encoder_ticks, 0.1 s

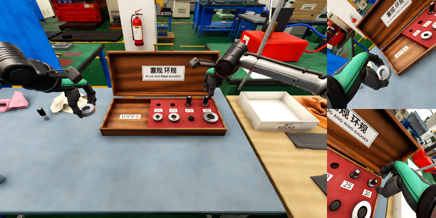R joints 93 42 -85 86 55 -68 53, 654 -190 106, 3 -3 -100, 100 -7 3, 32, tips 15 23 124, 24 70 125, 6 70 125, -10 40 66, -21 40 59. L joints 90 74 -76 120 68 -68 41, 510 256 143, 0 0 -100, -99 13 0, 44, tips 15 -16 124, 23 -74 126, 7 -75 126, -10 -42 56, -22 -42 51. Torso joints 231. Base. Head 0 33. Camera 150 1 450, 75 0 -66, 0 -100 0
3109,2529,1081,3028,2673,1280,2652,32,15,23,124,24,70,125,6,70,125,-10,40,66,-21,40,59,3071,2890,1183,3408,2817,1279,2513,44,15,-16,124,23,-74,126,7,-75,126,-10,-42,56,-22,-42,51,231,0,0,2048,2049,2424

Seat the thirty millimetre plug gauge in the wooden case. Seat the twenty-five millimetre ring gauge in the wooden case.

3127,2564,1090,3061,2704,1266,2632,31,15,23,124,24,70,125,6,70,125,-10,40,66,-21,40,59,3112,2826,1140,3407,2797,1263,2564,30,17,-39,120,23,-63,123,6,-64,122,-11,-43,56,-21,-42,51,231,0,0,2048,2050,2424
